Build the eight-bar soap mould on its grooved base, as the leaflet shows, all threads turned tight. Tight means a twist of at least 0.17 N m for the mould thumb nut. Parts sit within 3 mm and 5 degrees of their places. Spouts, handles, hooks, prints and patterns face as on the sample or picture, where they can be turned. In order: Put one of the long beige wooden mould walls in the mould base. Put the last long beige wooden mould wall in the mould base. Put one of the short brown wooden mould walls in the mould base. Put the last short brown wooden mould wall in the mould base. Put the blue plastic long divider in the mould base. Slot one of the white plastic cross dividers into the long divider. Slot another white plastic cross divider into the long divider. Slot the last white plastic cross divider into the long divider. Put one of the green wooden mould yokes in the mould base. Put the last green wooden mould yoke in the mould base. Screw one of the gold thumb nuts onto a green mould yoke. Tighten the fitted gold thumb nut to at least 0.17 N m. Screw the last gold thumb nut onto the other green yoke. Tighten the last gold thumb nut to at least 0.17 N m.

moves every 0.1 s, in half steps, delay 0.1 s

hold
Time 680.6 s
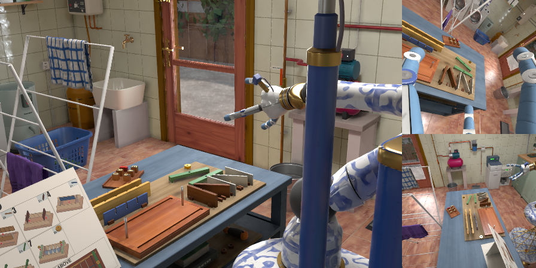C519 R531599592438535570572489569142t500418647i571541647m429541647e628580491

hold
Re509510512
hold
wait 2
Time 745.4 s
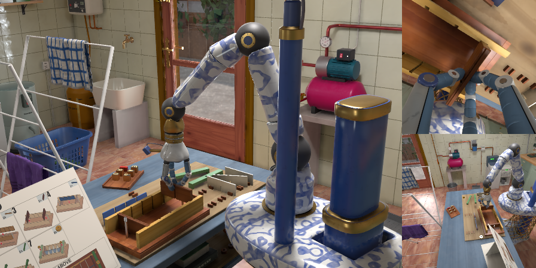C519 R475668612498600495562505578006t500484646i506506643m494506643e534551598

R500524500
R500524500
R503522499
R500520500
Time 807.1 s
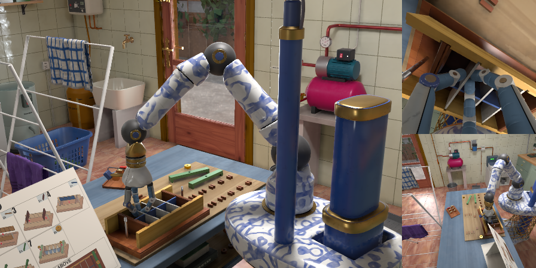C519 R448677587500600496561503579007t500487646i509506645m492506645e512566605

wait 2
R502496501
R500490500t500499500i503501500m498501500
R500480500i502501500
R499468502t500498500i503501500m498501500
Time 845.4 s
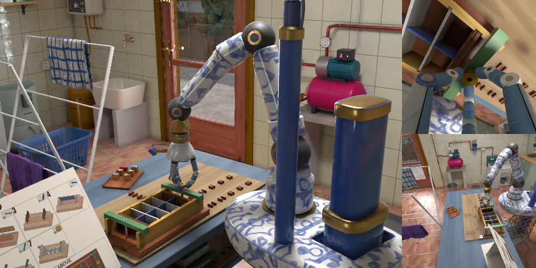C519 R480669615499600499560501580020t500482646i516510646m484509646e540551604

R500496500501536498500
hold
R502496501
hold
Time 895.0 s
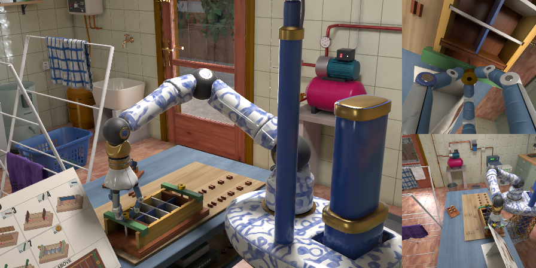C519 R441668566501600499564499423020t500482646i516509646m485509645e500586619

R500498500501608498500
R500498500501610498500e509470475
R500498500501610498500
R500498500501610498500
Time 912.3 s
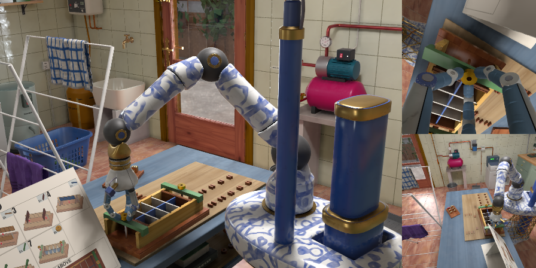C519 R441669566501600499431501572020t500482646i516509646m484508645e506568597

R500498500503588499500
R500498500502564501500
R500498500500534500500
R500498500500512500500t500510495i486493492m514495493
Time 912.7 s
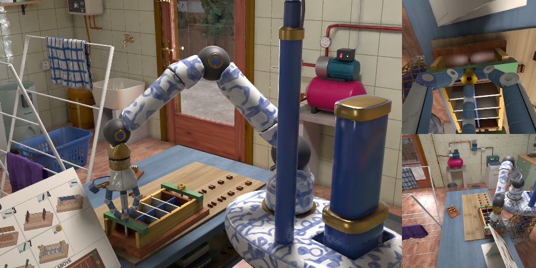C519 R441669566501600500480500598020t500482646i516509646m484508645e507566592

Rt500508496i488495494m511496495
Rt500509495m512495494
Rt500506497i491496496m508497496
Rt500502499i497498499m503499499
Rt500499500i501500500m500500499
Rt500499500m499500500
Rt500498500i501501500m499501500
Rt500498500i502501500m498501500
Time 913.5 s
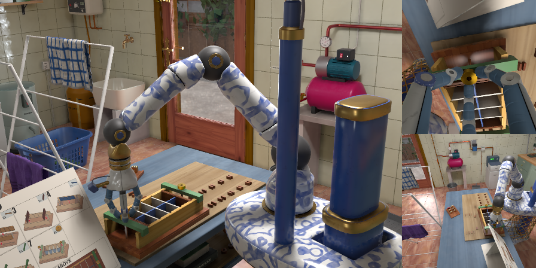C519 R441668566501600500482500598025t500479646i518510646m482510646e507566591

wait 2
Rt500498500i501501500m499501500
Ri501501500
R500498500500496500500
R500498500500478500500m499501501
R500500500500456500500
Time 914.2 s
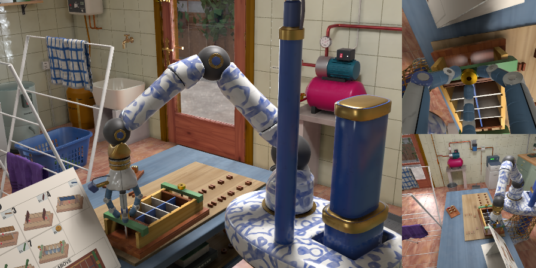C519 R441668566501600500479500598030t500477646i520511646m480511646e507566591

R502500501500426500500e494510527
R500500500498404499500
R499500502498394499500
R500500500497390501500
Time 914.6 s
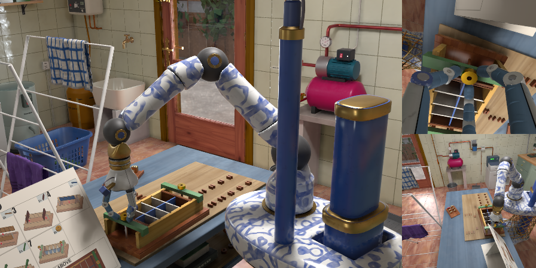C519 R441668566501600500430501571031t500477646i520511646m479512647e506568596

R500500500497390501500
R500498500498390499500
R498500499500392500500e490522534
R500500500500392500500
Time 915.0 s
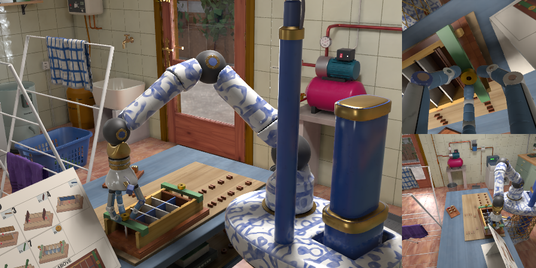C519 R441668566501600500400501500031t500477646i520511646m479512647e504571602

R500500500498390499500
R500500500498390499500
R500500500497390501500e491526532
R500500500497390501500
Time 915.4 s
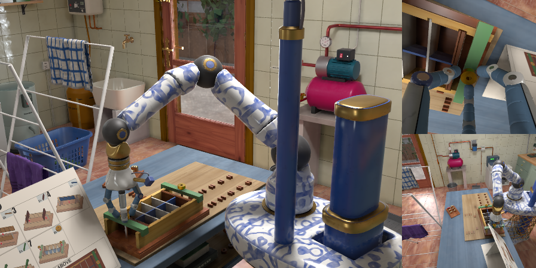C519 R441668566501600500430501429031t500477646i520511646m479512647e503575608

R502500501498392499500
R502500501500392500500e492530527
R500500500499390502500
R500500500497390501500
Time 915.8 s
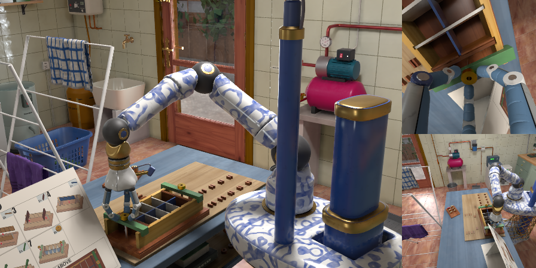C519 R441668566501600500501500400031t500477646i520511646m479512647e501581615

R501500498498390499500
R501500498500390500500e491532520
R500500500499392502500
R502500501499392502500
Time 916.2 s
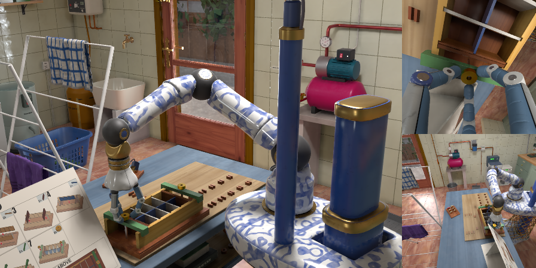C519 R441668566501600500572499431031t500477646i520511646m479512647e499587619

R502500501500392500500e491530516
R500500500498390499500
R500500500498390499500
R502500501499394502500t500502501i498499501m503498500e493528512
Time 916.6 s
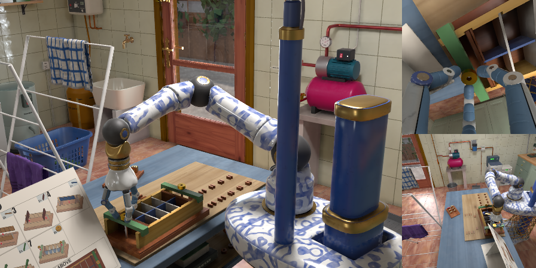C519 R441668566501600500600499502031t500477646i520511646m479512647e497594623

R500500500499412502500t500504501i496498501m505497500
R500500500500436500500t500504500i496498500
R500498500500466500500t500502499i498499499m502499499
R500500500500488500500t500505498i493496497m507496497
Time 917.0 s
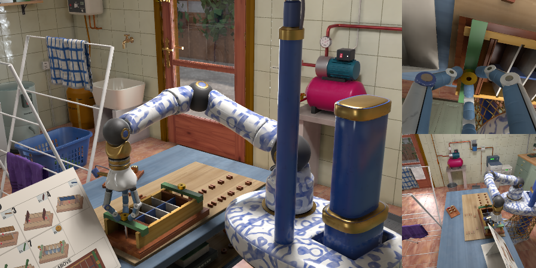C519 R441668566501600501583499556024t500480647i518510647m483510647e496598625

Rt500509496i488493494m512493494
Rt500509496
Rt500510496i487493493m513493493
hold
R500498500500504500500
R502498501500522500500i488493494
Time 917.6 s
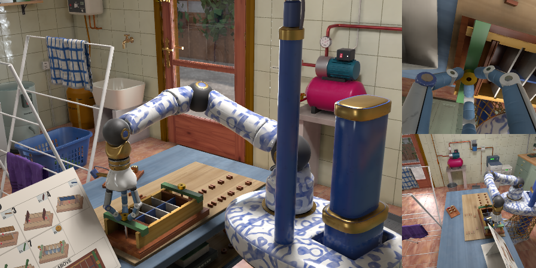C519 R441669566501600500582499558021t500482646i516509646m484509646e496598625

R502498501500546500500
R500498500500574500500e503486495
R501498498501596498500t500510495i487494493m514492492
R500498500503608499500t500511495i484493492m515490492
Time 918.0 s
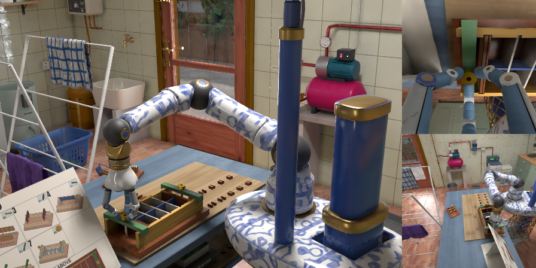C519 R441668566501600500595499530021t500482646i516509646m484509646e497596624

R500498500503610499500t500513494i482492491m517489490e508472486
R500498500502610501500t500513494i482491490m518489490
R500498500502610501500
R501498498502608501500e507472483
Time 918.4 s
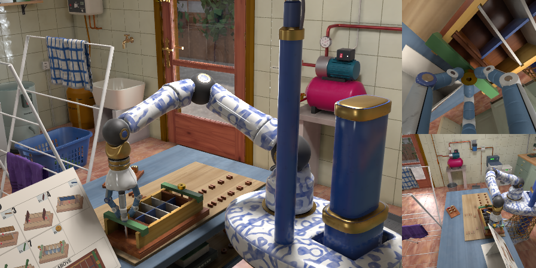C519 R441669566501600500589499454020t500482646i516509646m484509646e498591621

R500498500500608500500
R500498500500610500500
R498498499501612498500
R498498499501610498500e506474476
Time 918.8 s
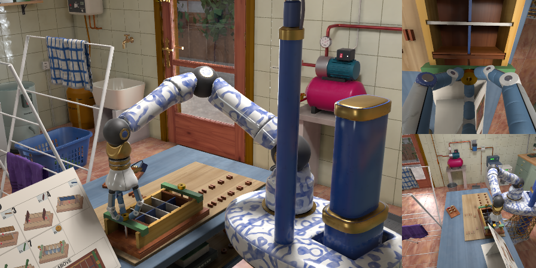C519 R441669566501600500530500405020t500482646i516508646m485509646e500584617

R498498499503610499500i481492490m517489490
R500498500502608501500
R500498500502610501500e509474475
R500498500500608500500
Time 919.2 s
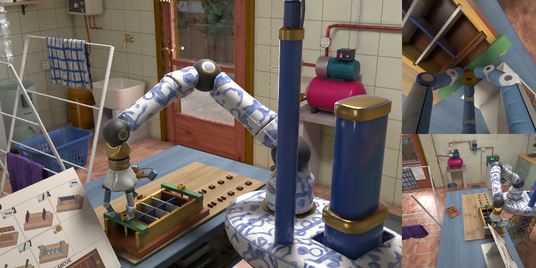C519 R441669566501600500452501412020t500482646i516508646m485509646e502578611

R500498500501610498500
R500498500503610499500
R500498500503610499500e507480472
R500498500502610501500
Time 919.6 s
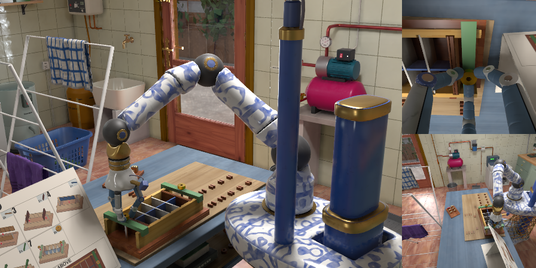C519 R441669566501600500404501472020t500482646i516508646m484509646e503573605

R501498503500608500500i482493490m517489489
R502498501502610501500
R502498501502610501500
R502498501502608501500
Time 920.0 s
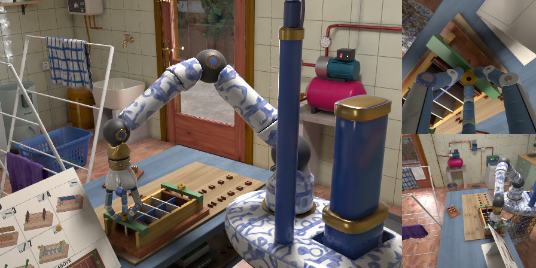C519 R441669566501600500413501549020t500482646i516509646m484509646e505569599

R502498501501604498500e504490477
R502498501501588498500
R502498501502564501500
R503498502502534501500
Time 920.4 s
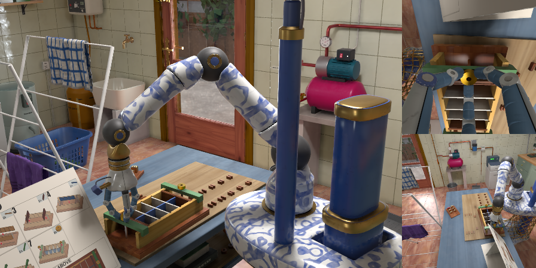C519 R441669566501600500467501595020t500482646i515509646m484509646e506567593

R502498501500512500500
R502498501
hold
Rt500510495i486495493m514492493
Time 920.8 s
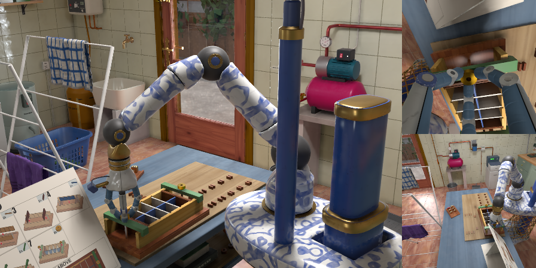C519 R441669566501600500483500599021t500482646i516509646m484509646e506566592

Rt500504499i495498498m505497498
Rt500499500i501500500m499500500
Rt500499500i501501500m499500500
Rt500498500i501501500m498501500
Rt500498500i501501500
Rt500498499i501501499m498501499
Ri501501499
Rm499501500
hold
Rt500499501i501501501m499501501
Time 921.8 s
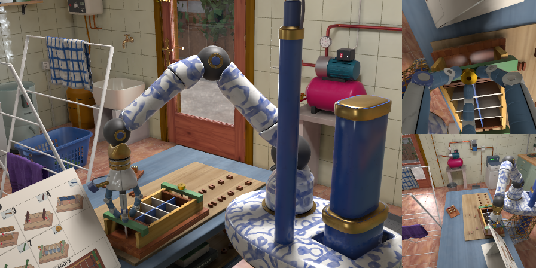C519 R441669566501600500482500598029t500477646i519511646m480511646e506566592

Ri501501501
R500500500500496500500t500499501
R500500500500478500500i501500500
R500500500500456500500i501500500
R502500501498426499500
R502500501498404499500e496514532
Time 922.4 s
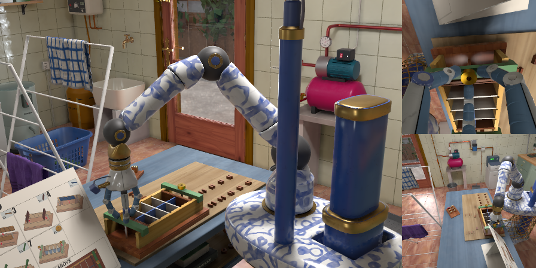C519 R441669566501600500467500594031t500476647i520512646m480511647e506566593

R500500500497394501500m499501500
R498498499497392501500
R500498500498390499500
R500500500500390500500e490520534
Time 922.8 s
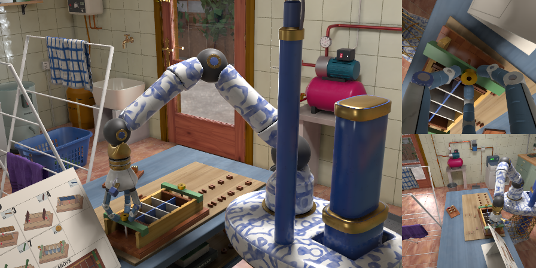C519 R441669566501600500412501548032t500476647i521512646m479512647e505569599

R500500500499390502500
R500500500497392501500
R500500500498392499500
R500500500498390499500
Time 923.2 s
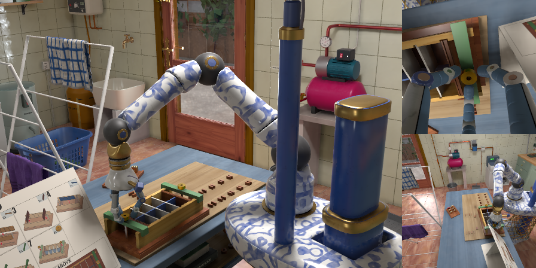C519 R441668566501600500404500471032t500476647i521512646m479512647e504573606

R500500500497390501500e491528532
R500500500497390501500
R500500500500392500500
R500500500500392500500e490530526
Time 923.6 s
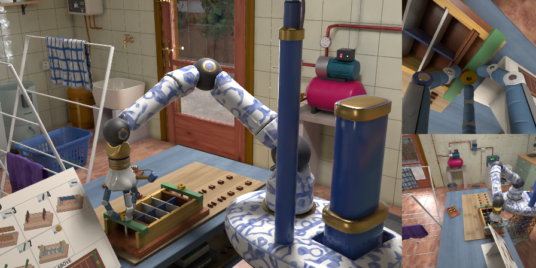C519 R441669566501600499454500411032t500476647i521512646m479512647e502579612

R501500498499390502500
R500500500497390501500
R502500501498390499500e492530523
R500500500500390500500
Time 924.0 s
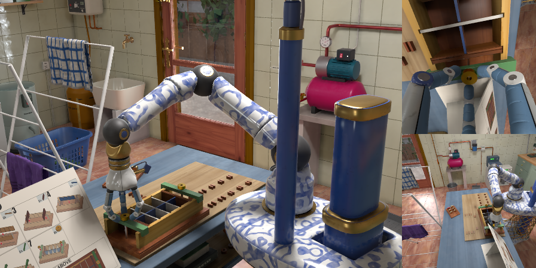C519 R441668566501600500530499405032t500476647i521512646m479512647e500585617

R500500500499392502500e491532520
R501500498497390501500
R502500501498390499500
R502500501499392502500e494528515
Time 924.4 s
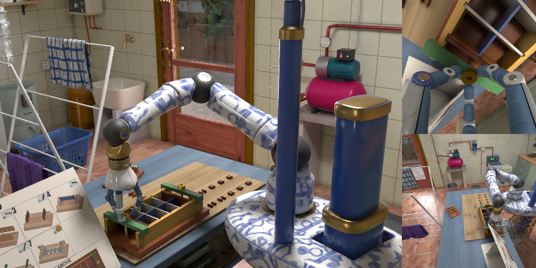C519 R441669566501600500589499455032t500476647i521512646m479512647e498591621

R500500500499392502500
R500500500497394501500t500503500i498499500m502499500
R500500500498412499500t500505500i496498500m504498500e493524508
R502500501500436500500t500505500m504498500
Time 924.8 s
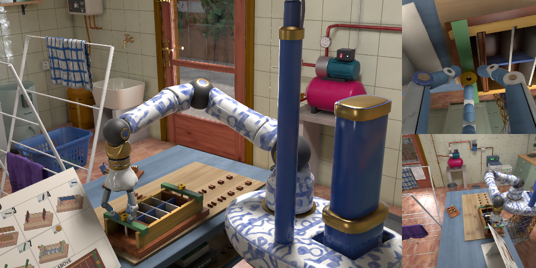C519 R441668566501600500595499531031t500477647i521512646m479512647e497597624

R501500498500466500500t500504500i496498500m504498500
R501500498500488500500t500505498i495497498m505497498
Rt500511494i487493493m513492493
Rt500514493i483490490m517490490
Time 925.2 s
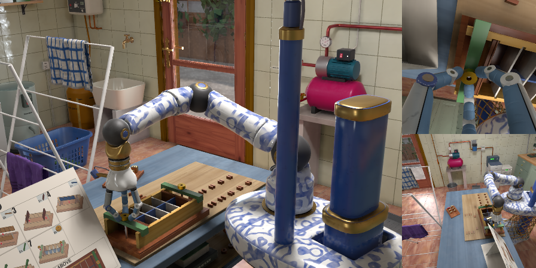C519 R441669566501600500582499558023t500481647i517510647m483510647e496599625

Rt500512494i485491492m515491492
Rt500513494i485490491m516491491
Rt500514493i484490490
Ri483490490m517490490
R500498500500510500500t500515493i483489490
R500498500500530500500t500515492i482489489m518489489
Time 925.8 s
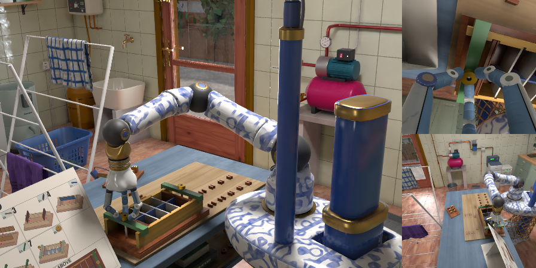C519 R441669566501600500582499557020t500482646i516509645m484509646e496599625

R502498501502556501500t500516492i481488488m519489488e504488497
R502498501502582501500m519488488
R500498500500598500500t500517491i479487487m521488487
R500496500501604498500t500519490i478486485m522487486e507474488
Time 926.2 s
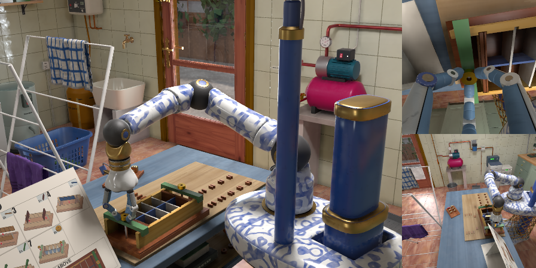C519 R441669566501600500599499515020t500482646i516509645m484509645e497597624

R500496500501602498500
R500498500503602499500
R502496501503602499500e508472486
R502496501502602501500
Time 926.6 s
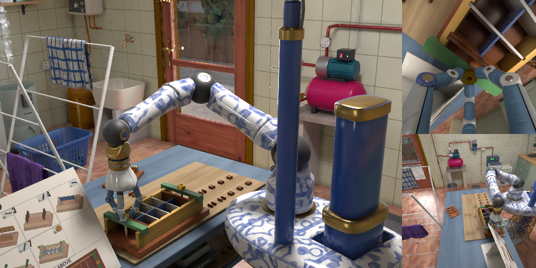C519 R441669566501600500583499444020t500483646i516509645m485510645e498591621

R502498501500602500500
R500496500501604498500e508474482
R500496500501604498500
R500496500503602499500
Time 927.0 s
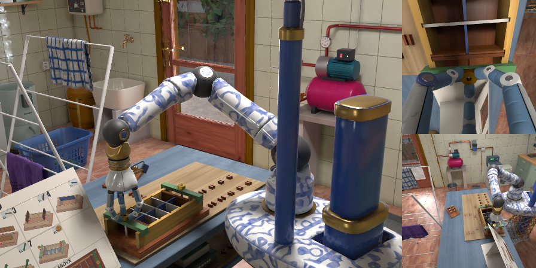C519 R441669566501600500523499403020t500483646i516509645m485510645e500585618

R500496500502590501500e508476482
R500496500500572500500m521486486
R502496501500546500500
R500496500500520500500
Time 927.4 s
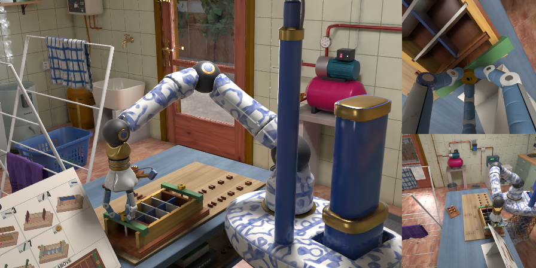C519 R441669566501600500464500407020t500482646i516509645m485509645e501580614

R500496500500506500500
hold
hold
R502496501500510500500i477487485m520486487
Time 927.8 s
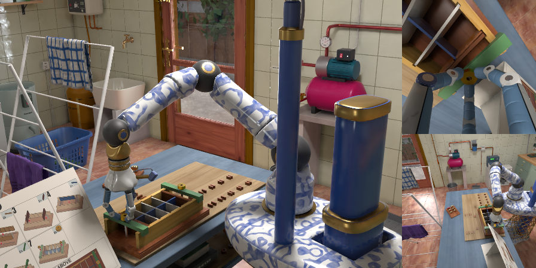C519 R441669566501600500459500409020t500482646i516508645m485509645e501580613

R502496501500524500500
R500496500500540500500
R500496500500552500500
R500496500500558500500
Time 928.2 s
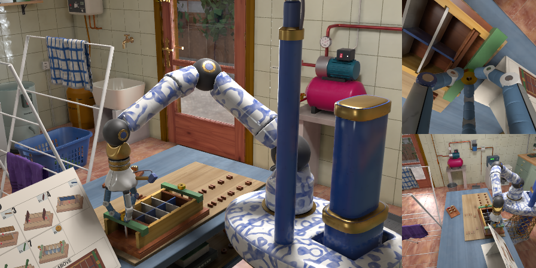C519 R441669566501600500441500419020t500482646i516509645m485509645e502578612

R500496500501558498500e502488488
R501498498501560498500
R501498498500560500500
R501496498502558501500t500518491i477489486m519487488
